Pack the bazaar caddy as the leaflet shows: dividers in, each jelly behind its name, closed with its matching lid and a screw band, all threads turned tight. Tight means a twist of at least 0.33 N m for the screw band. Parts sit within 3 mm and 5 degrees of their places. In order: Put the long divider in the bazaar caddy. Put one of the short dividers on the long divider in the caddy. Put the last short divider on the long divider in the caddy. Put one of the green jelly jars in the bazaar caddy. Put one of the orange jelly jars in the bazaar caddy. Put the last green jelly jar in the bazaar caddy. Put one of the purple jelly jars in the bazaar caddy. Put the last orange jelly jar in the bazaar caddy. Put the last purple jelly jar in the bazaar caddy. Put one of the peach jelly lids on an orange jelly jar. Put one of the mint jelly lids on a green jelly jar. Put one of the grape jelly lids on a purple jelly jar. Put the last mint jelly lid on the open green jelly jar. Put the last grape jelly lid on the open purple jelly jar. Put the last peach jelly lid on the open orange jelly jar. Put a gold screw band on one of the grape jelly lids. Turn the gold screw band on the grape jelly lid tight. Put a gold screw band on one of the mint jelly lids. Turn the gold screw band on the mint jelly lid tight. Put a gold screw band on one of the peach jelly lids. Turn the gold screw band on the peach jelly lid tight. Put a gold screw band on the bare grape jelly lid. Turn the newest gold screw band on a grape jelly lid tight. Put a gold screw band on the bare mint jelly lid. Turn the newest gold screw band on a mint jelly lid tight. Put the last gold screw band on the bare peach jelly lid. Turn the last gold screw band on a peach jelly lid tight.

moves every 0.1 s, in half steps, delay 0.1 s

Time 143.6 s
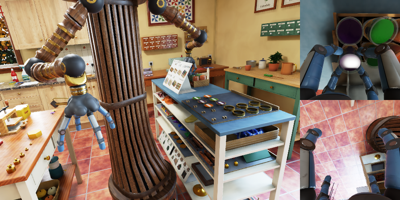C519 R428589407500600500574500568195t500390679i609500679m500609679r391500679e350525476 L598602732500600500586500448061t500541678i541500678m500460678r460500678e600507631

L497514499
L496506500
hold
hold
L497500499t500484494i478502491m500521492r522503491
Lt500495499i492501498m500507498r508501498
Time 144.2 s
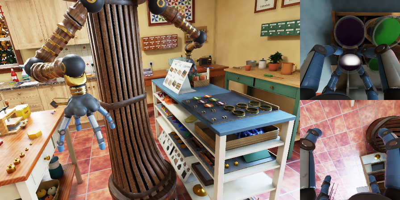C519 R428589407500600500574500568195t500390679i609500679m500609679r391500679e350525476 L598605732500600500585500448061t500541678i541500678m500460678r460500678e599508631

Lt500501500i501500500m500499500r499500500
Lt500501500i501500500m500499500r499500500
Lt500501500i501500500m500498500r498500500
Lt500502500i502500500m500498500r498500500
Lt500503500i503500500m500497500r497500500
L498498501t500503499
Lt500501500r498500500
